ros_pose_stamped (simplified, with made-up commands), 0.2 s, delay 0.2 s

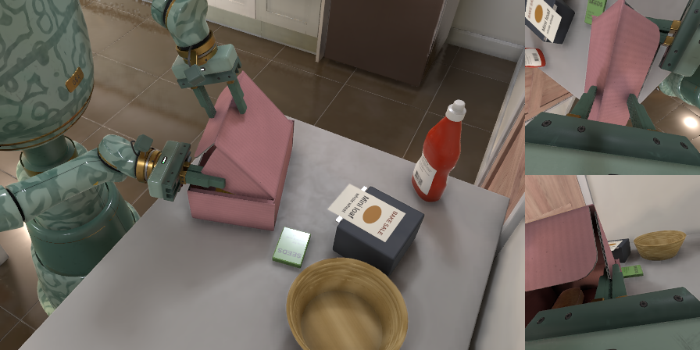R 464 -112 117, 100 0 -6, 0 -100 -1, 2. L 450 4 194, 32 0 -95, -95 -1 -32, 55. Base. Camera 662 -670 781, -14 66 -74, 98 21 0
right_pose: {position: {x: 0.4640, y: -0.1117, z: 0.1169}, orientation: {x: -0.729, y: 0.005, z: -0.685, w: 0.003}}
right_gripper: {position: 0.0023}
left_pose: {position: {x: 0.4501, y: 0.0036, z: 0.1943}, orientation: {x: -0.701, y: 0.694, z: -0.114, w: 0.115}}
left_gripper: {position: 0.0551}
base: {forward: 0.0000, left: 0.0000, turn_left: 0.000}

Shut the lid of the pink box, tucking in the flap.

right_pose: {position: {x: 0.4646, y: -0.1119, z: 0.1162}, orientation: {x: -0.734, y: 0.006, z: -0.679, w: 0.001}}
right_gripper: {position: 0.0004}
left_pose: {position: {x: 0.4645, y: 0.0044, z: 0.1806}, orientation: {x: -0.701, y: 0.694, z: -0.116, w: 0.117}}
left_gripper: {position: 0.0398}
base: {forward: 0.0000, left: -0.0001, turn_left: 0.000}
